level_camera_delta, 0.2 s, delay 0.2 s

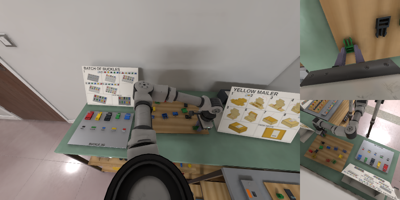R 320 607 323, -1 100 0, 1 0 100, 25. Base. Camera 630, 0 73 69, 100 0 0

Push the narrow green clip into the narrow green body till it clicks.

R481464501500482500475
